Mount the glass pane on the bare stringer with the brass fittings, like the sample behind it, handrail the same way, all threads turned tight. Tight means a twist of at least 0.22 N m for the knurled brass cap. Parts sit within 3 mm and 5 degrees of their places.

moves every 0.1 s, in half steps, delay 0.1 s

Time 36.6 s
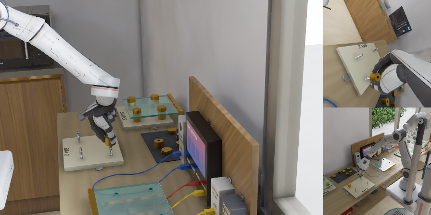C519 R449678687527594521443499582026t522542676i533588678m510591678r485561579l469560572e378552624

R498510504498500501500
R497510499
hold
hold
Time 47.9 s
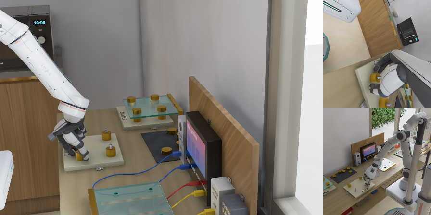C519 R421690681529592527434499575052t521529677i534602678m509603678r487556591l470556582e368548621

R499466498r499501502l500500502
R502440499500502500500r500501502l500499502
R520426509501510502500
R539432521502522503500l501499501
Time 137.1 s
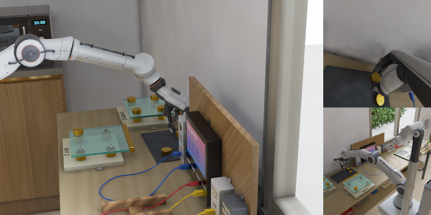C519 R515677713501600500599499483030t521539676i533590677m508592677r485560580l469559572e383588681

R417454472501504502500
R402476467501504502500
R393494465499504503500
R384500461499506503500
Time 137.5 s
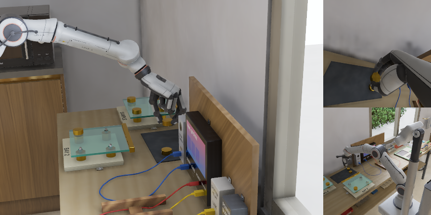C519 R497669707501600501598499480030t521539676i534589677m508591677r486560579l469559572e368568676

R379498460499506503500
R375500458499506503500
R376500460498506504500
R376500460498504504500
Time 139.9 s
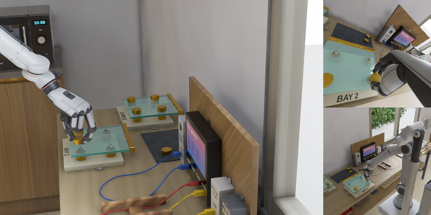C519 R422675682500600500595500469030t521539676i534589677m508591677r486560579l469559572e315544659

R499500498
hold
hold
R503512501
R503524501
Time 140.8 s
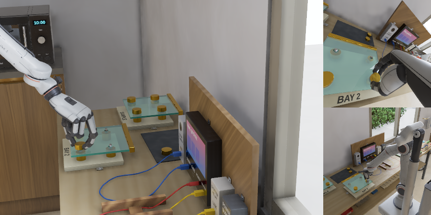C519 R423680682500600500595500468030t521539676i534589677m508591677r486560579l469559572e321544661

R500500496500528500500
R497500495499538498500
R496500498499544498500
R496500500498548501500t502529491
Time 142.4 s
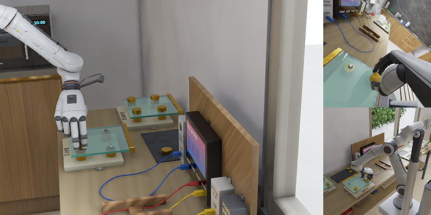C519 R423681682500600500512500401030t520540676i533590677m508592677r486560579l469559572e343552675

R499488498500500500500
R499486498
hold
hold
hold
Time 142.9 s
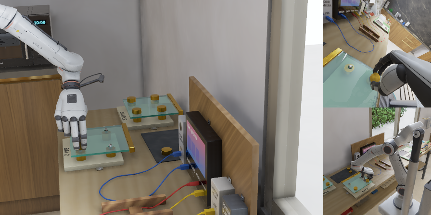C519 R423680682500600500512500401030t520539676i533590677m508592677r486560579l469559572e342552675

R499494498t502515496i499493498m500492497
R499498498t500499500i500499500m500499500
R499498498i500501500m500501500
Rt500499500i500502500m500502500
R499500494500496500500t500499500i500502500
R498502489500492500500t500498500i500503500m500502500
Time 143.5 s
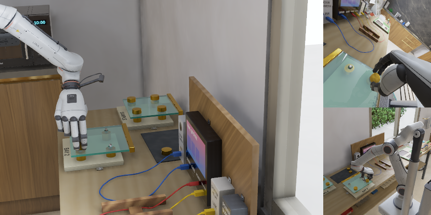C519 R424680682501600500513500401035t520537676i534592678m508594678r486560579l469559572e342552675

R499502484500488500500t501492500i500510500m500508500r500500504l501498504
R504500481500488500500t501490500i500512500m500510500r500498505l500498505
R522500479t501492500r500497510l501498508
R539502476500498500500l501499506
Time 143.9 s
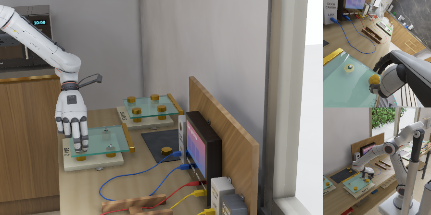C519 R425680679500600500521500402057t520524676i534603678m508603678r486559584l469557576e342551673

R535502462r500500505l500500504
R516498450t501504500r500500503l500500502
R485498450t499506500r500500503l500500502
R462500458t496509499m501501500l501500502
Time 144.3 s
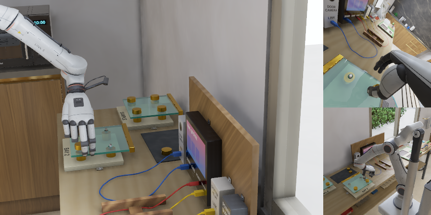C519 R431681671500600501521501402064t527519677i534605678m508605678r486558591l469556582e343551671

R445500480t491508499r500500502l501500502
R440502506t488502500l501499501
R454502536t485492501l501499501
R478502551t490485502
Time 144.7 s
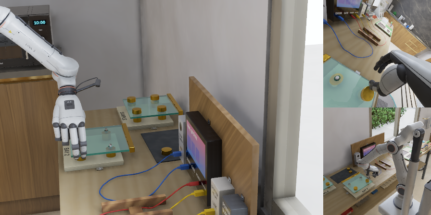C519 R422680668501600501520500402042t523542674i534605678m509606678r486557594l470556584e337549669

R508502554t496481502
R534502543t502484502
R548500517t507491501
R550500490t508497501
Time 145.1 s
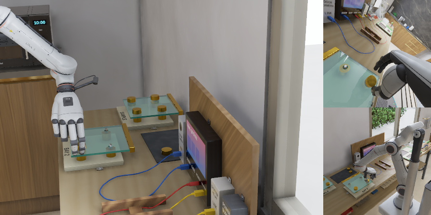C519 R424681678501600500521500402063t514521676i534605678m509605678r486557594l470555584e342551673

R535500466t507501501
R515498453t505506501
R485498450500500500500t502509500
R462500458t498512499
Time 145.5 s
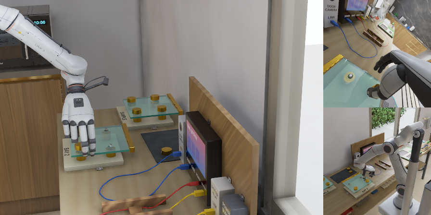C519 R431681671500600500521500402068t527516678i534605678m509606678r486557594l470555584e344551671

R445500480t492511499
R439502505t489505500
R453502534t486495501
R476502553t486486501
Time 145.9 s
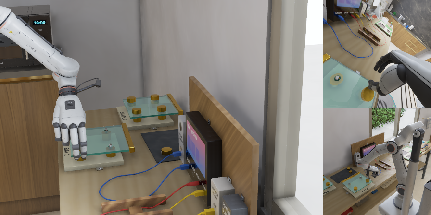C519 R422681668500600500519500402041t526542675i534605678m509606678r486557594l470555584e337549669

R509502556t492480502
R535502544t500480502
R549502519t506487502
R551500492t509495501
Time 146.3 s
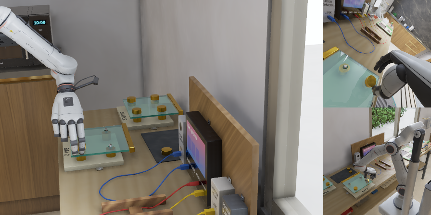C519 R424681678500600500521500402062t512522676i534605678m509606678r486557594l470555584e342551673

R535500466t507500501
R514498451t506505500
R485498450t503509500
R463500459t499513499
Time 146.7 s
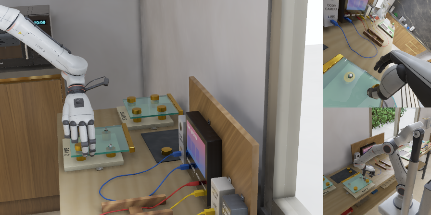C519 R431681671500600500521500402069t526515677i534605678m509606678r486557594l470555584e344552671

R445500480t492513499
R439502505t490506500
R450502533t486495501
R475504551t486486502
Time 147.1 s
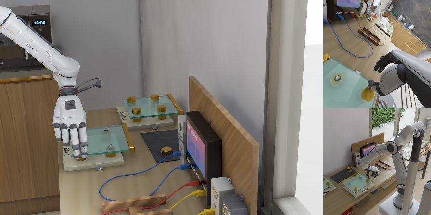C519 R422681668500600500519500402040t527544674i534605678m509606678r486557594l470555584e338549669

R508504554t491479503
R534502547t499478503
R550500520t505485502
R550502490t509494501
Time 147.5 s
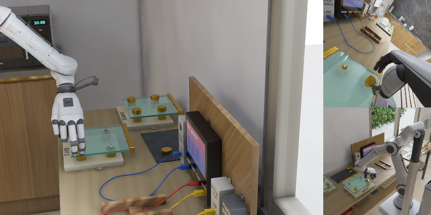C519 R424681678500600500521500402062t512522677i534605678m509606678r486557594l470555584e342552673

R539500464t507500500
R522498449t507506500
R491498437t503509500
R467498436t500512499
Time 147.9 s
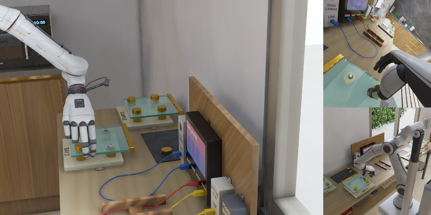C519 R432682670499600500521500402068t525516677i534605678m509606678r486557594l470555584e345552671

R465498456t495510499
Rt493506499
Rt497503500
R498500501t499500500
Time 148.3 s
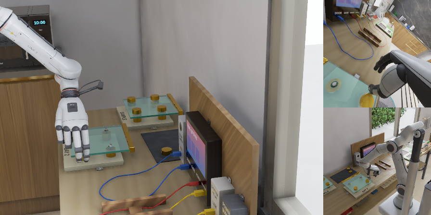C519 R427681663500600500521500402056t522528676i534605678m509606678r486557594l470555584e341550668

hold
hold
R464498511
R433498525
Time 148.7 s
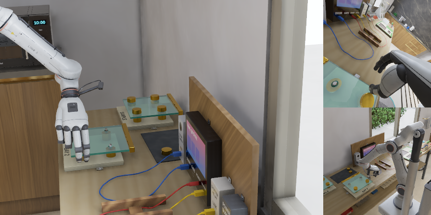C519 R427682663500600500521500402056t521528676i534605678m509606678r486557594l470555584e340550668

R448498549
R489500566
R524500558
R543500539
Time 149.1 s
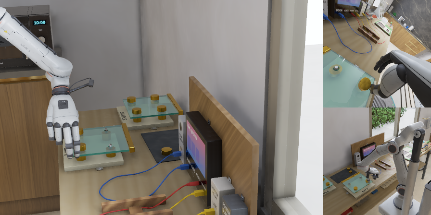C519 R419682674500600499521499402055t518528676i534605678m509606678r486557594l470555584e338550672

R555498513t506500501
R554500488t507504500
R542498462t506508500
R524498445t503510499
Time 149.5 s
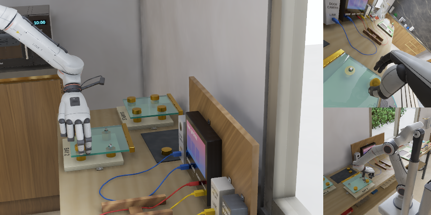C519 R429682676499600500521500402063t523521677i534605678m509606678r486557594l470555584e345553673

R494498433t500511499
R464498438t497508499
R434498470t496504500
R426498510t497498500
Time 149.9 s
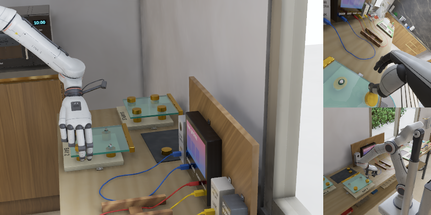C519 R426682664499600501521501402052t524532676i534605678m509606678r486557594l470555584e339549668

R454498547t498496500
R489500566
R524500558t500497500
R546500540
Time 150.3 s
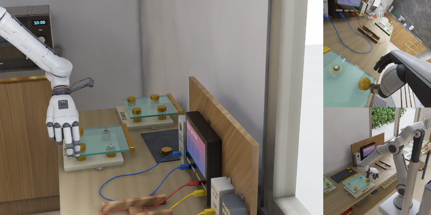C519 R419682674500600499521499402054t518530676i534605678m509606678r486557594l470555584e338550672

R555498513t506498501
R555498489502498499500t508503501
R549498477502488499500t506507500
R534500479500474500500t503510500
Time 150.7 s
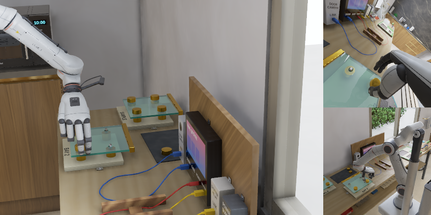C519 R429682677500600500523500403063t523521677i534605678m509606678r486557594l470555584e344552673

R494500506500448500500t500508499
R457500534501426497500
R445498537501416497500t494500500
R455500523500420500500t490499500
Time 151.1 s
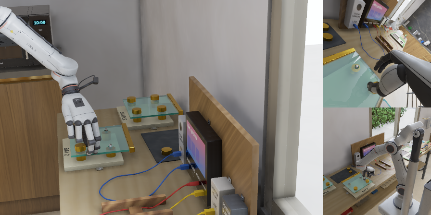C519 R428682680500600500561500421054t531530677i534605678m509606678r486557594l470555584e332547668

R478500509503448501500t490501500
R492500503503480501500t497498500
hold
Rt501497500
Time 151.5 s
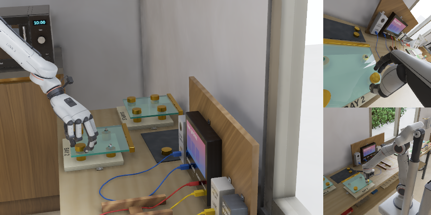C519 R423682682500600500583500444054t520530677i534605678m509606678r486557594l470555584e326545665

R501498497500494500500t501503500i500498500m500497500
R502498499500464500500t501505500i500496500m500495500
R499498498500438500500i500496500m500495500
R496498498502454499500t500504500i500496500m500495500
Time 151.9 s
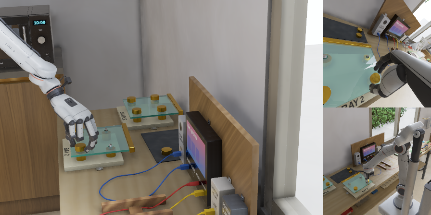C519 R424682682499600499591500459049t521532677i534602678m509602678r486557594l470555584e323545662

R496500498502482499500t500504500i500501500m500495500
Rt500504500m500495500
R500498500t500504500m500495500
Rt500504500m500495500
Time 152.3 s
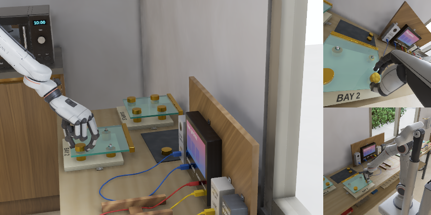C519 R423682682500600500596500473042t521536677i534602678m509596678r486557594l470555584e321544661

Rt500499500m500495500
Rt500501500m500499500
Rt501513497i499495499m499495498r500500498l500500498
R499500498500506500500t502526493i499489498m499490496r500500496l500500496
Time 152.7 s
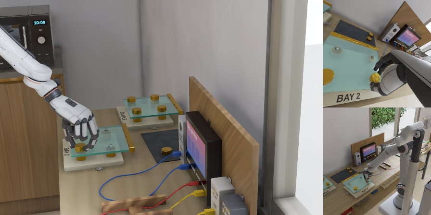C519 R423682682500600500596500473039t521537677i533602678m509593678r486557593l470555584e321544661

R499500498500514500500m499490496r500500496l501500496
R502498499500526500500t502525492i499492498m500488495r500500496l501501496
R503498498499538498500t502527491i499495498m500486494r500500496l501501496
R503498498499550498500t502530490i499493498m500485493r500500496
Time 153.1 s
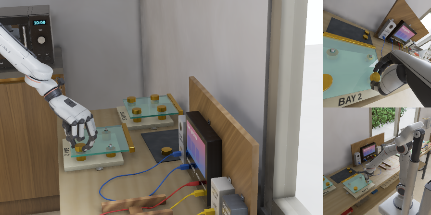C519 R423682682500600500590500456031t522540676i533593676m509592677r486557588l470556579e324545663

R503496498500558500500m499485494r500501496l500501497
R503496498500562500500r500501496l500501497
R503496498498564501500r499501496l500501497
R503496498498564501500
